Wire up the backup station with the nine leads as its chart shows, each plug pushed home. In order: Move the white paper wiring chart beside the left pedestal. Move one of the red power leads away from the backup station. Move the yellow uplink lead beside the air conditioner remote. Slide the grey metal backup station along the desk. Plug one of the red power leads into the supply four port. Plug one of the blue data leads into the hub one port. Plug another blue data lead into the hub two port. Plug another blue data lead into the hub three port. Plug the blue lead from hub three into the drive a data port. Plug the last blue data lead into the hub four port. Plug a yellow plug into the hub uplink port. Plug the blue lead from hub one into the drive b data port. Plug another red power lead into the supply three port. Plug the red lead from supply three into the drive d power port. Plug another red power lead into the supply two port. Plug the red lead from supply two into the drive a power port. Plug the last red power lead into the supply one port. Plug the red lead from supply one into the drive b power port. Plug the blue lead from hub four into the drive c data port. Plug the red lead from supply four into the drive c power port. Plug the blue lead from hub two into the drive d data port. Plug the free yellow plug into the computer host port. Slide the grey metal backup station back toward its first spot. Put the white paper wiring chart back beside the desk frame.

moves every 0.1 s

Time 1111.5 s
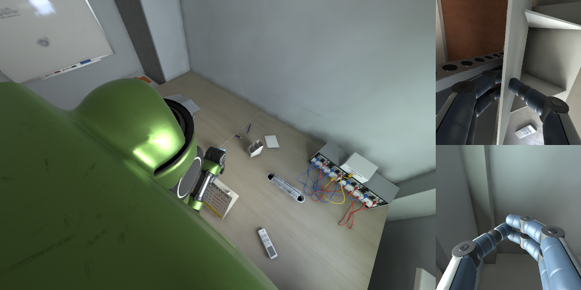C555 R668588233569487572429511570000t500497644i512506646m488505646e556657199 L490698324469587462554549568000t500507644i512494646m488493646e462653255 E550555

L497506497
L497506497
L499506500
L502506504
L505505507
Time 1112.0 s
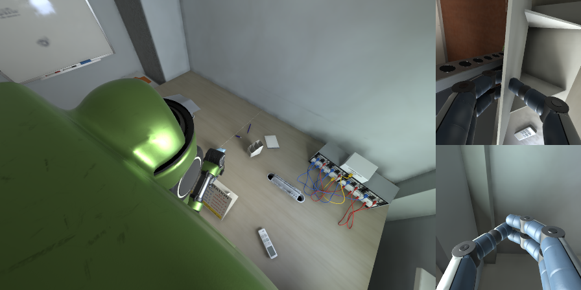C555 R668588233569487572429511570000t500497644i512506646m488505646e556657200 L490701324469587461554549568000t500507644i512494646m488493646e462653255 E550555

L507504509t500482491
L508504510
L508504510
L507505510
L507505509
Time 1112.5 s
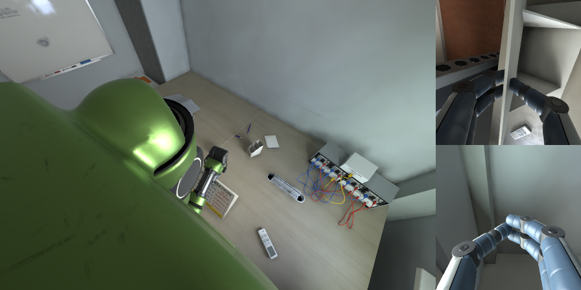C555 R668588233569487572429511570000t500497644i512506646m488505646e556657199 L493703329469587461554549568000t500508644i512494646m488494646e464654260 E550555

L507505509
L507506509
L506506509
L506506508
L504505506
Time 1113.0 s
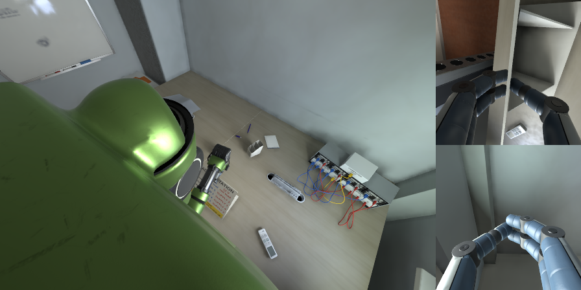C555 R668588233569487572429511570000t500497644i512506646m488505646e556657199 L497706333469587461554549568000t500508644i512494646m488494645e466656265 E550555

L503504505
L501503503
L500502501
hold
hold
L499499500
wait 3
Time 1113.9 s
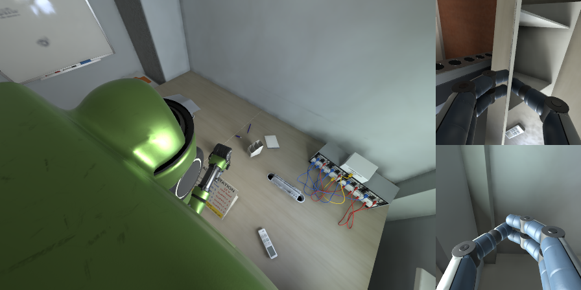C555 R668588233569487572429511570000t500497644i512506646m488505646e556657199 L498707334469587461554549568000t500508644i512494646m488494645e467656267 E550555

L499500499t500483492i500515492m500515492
Lt500493497i500507497m500506497
Lt500501500i500499500m500499500
Lt500502500i500498500m500498500
Lt500503500i500497500m500497500
Lt500503500i500496500m500496500
Lt500511500i500489500m500489500
